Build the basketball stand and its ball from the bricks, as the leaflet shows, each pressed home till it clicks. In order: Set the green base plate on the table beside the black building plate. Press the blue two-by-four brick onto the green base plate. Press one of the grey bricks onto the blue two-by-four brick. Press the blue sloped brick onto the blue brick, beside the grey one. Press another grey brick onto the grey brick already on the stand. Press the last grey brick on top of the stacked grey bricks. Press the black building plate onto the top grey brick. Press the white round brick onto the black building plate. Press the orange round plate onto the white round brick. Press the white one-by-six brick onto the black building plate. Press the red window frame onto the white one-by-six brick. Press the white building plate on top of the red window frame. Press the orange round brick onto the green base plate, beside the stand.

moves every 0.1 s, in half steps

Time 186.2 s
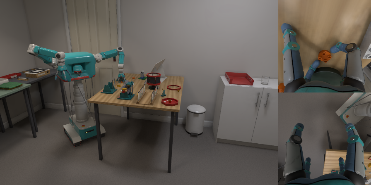C520 R318620683500600500581500559126t500427623i572500623m500572623r428500623e249556702 L441677828500600500437500423041t500527611i592500612m500473611r406500611e435585889

Lt500501500i505500495
Lt500496500i504500496m500504500
Lt500495500m500505500
hold
Lt500496500i503500497m500505500
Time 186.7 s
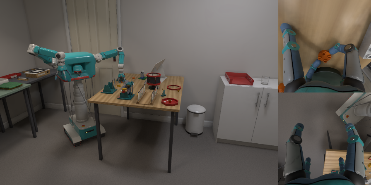C520 R318620683500600500581500559126t500427623i572500623m500572623r428500623e249556702 L441677828500600500437500423033t500523611i593500611m500477611r406500611e435585889

Lt500497500m500505500
Lt500497500m500505500
Lt500501500m500501500
Lt500499499i502500498m500504498r499500499
Lt500498497i499500501m500506496r502500502
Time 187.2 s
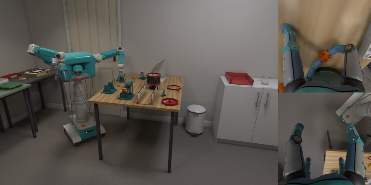C520 R318620683500600500581500559126t500427623i572500623m500572623r428500623e249556702 L441677828500600500437500423029t500522611i593500612m500480611r407500611e435585889

Lt500497498i496500503r505500504
Lt500496498i495500504m500506497r506500505
Li493500505m500505498r506500505
Li495500504r506500505
Li494500504
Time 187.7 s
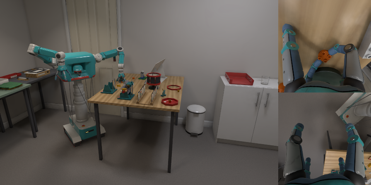C520 R318620683500600500581500559126t500427623i572500623m500572623r428500623e249556702 L441677828500600500437500423027t500521610i591500613m500481610r409500613e435585889

Lr506500504
L500494502
L500468502
L502438502i494500504r503500502
L516410511500498498500t500496498i494500503
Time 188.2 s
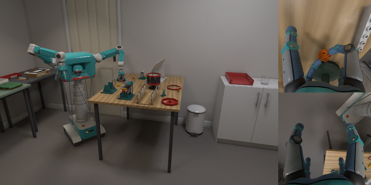C520 R318620683500600500581500559126t500427623i572500623m500572623r428500623e249556702 L442668829499600500437500423027t500521610i585500617m500481610r418500620e433581891

L536398525i494500503
L555402540500496500500i494500503m500506498
L570412549i494500503
L575418552500498500500
L577420554500496500500
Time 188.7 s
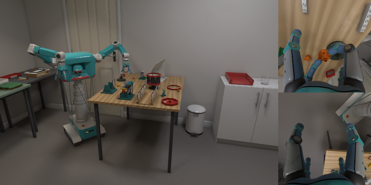C520 R318620683500600500581500559126t500427623i572500623m500572623r428500623e249556702 L459644840500600500439500421027t500521611i577500621m500481611r419500620e422566897

L578424556
L584436558500498500500
L591460563500496500500
L595486566500496500500
L595514566500496500500
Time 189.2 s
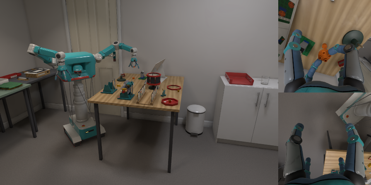C520 R318620683500600500581500559126t500427623i572500623m500572623r428500623e249556702 L484633857499600499442499419027t500521611i576500621m500481611r419500620e423567896

L595534566
L593546565502496498500
L589548563
L575542554500498498500
L557532542500498498500
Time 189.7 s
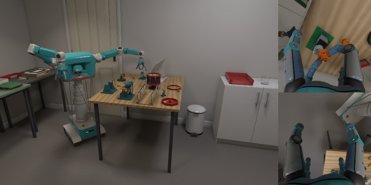C520 R318620683500600500581500559126t500427623i572500623m500572623r428500623e249556702 L507645872499600499444499417027t500521611i576500621m500481611r419500620e435584888

L532516523
hold
hold
L500496502
hold
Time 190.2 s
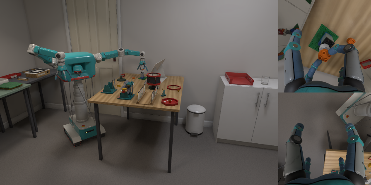C520 R318620683500600500581500559126t500427623i572500623m500572623r428500623e249556702 L510647874500600500444500417027t500521611i576500621m500481611r418500620e438589885

hold
L500498500497500504500
L500500500493502507500
L500504500493504507500
L498504502493504505500
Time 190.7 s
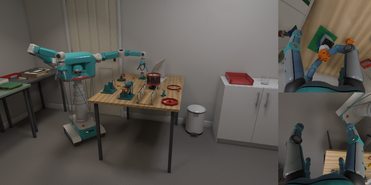C520 R318620683500600500581500559126t500427623i572500623m500572623r428500623e249556702 L510648874496600496443494418027t500521611i576500621m500481611r418500620e439591882

L498504502
L500504502
L500504500
L500502502
L498500502
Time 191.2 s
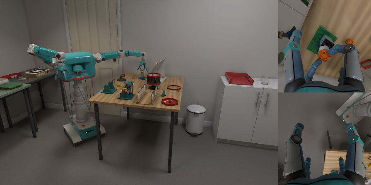C520 R318620683500600500581500559126t500427623i572500623m500572623r428500623e249556702 L510649874495600494442493419027t500521611i576500621m500481611r418500619e440592882

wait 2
L500498500
hold
L502498500
hold
L500500502
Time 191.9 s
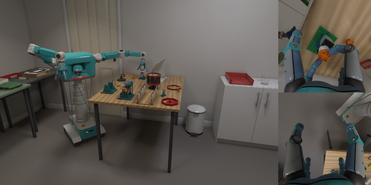C520 R318620683500600500581500559126t500427623i572500623m500572623r428500623e249556702 L510649874495600495442493419027t500521610i576500621m500481611r418500619e440593881

hold
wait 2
Lt500498499m500503498r499500499
Lt500500501m500501500r499500500
Lt500502500m500498500
Lt500503500m500497500r499500499
